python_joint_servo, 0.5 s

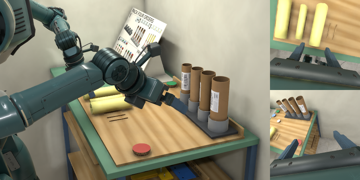R joints -3 66 7 117 -99 54 -15, 474 -328 262, 64 44 -64, 57 -82 1, 110. L joints 48 50 -85 136 33 -91 -85, 319 166 104, 32 5 -95, 17 -99 1, 63. Torso joints 480. Base. Camera 265 -1173 656, 15 91 -38, 98 -17 -3
right.servo_j([-0.055, 1.156, 0.120, 2.042, -1.722, 0.943, -0.258])
right.gripper.move(0.110)
left.servo_j([0.833, 0.871, -1.479, 2.377, 0.575, -1.596, -1.492])
left.gripper.move(0.063)
torso.move(0.480)
base.move(0.000, 0.000, 0.000)

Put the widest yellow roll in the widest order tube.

left.servo_j([0.770, 0.853, -1.523, 2.221, 0.494, -1.448, -1.527])
